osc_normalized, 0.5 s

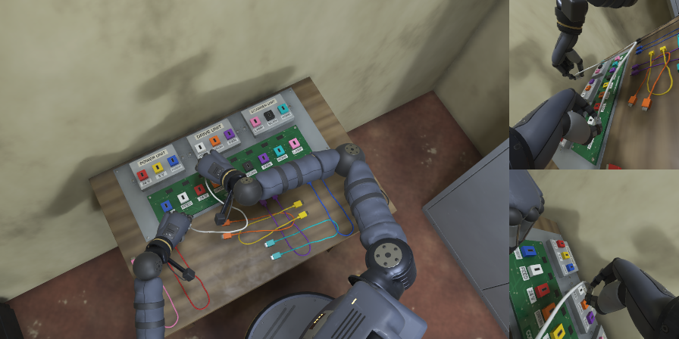R 612 -199 157, 32 -30 -90, 95 16 28, 4, tips 16 33 124, 16 60 125, 6 45 63, -10 43 56, -22 42 51. L 568 -39 95, 10 -31 -95, -20 92 -33, 3, tips 15 -34 124, 16 -59 125, 7 -45 63, -10 -43 56, -22 -41 51. Base. Camera 230 141 1489, 19 -29 -94, -79 -61 3

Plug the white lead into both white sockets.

[0.228, -0.161, 0.014, 0.496, 0.015, -0.266, 1.00, 0.000, 0.000, 0.000, 0.000, 0.000, 0.000, 0.000, 0.000, 0.000, 0.000, 0.000, 0.000, 0.000, 0.000, 0.000, 0.024, -0.019, 0.116, -0.047, 0.421, 0.348, 1.00, 0.000, 0.000, 0.000, 0.000, 0.000, 0.000, 0.000, 0.000, 0.000, 0.000, 0.000, 0.000, 0.000, 0.000, 0.000, 0.000, 0.000, 0.000]
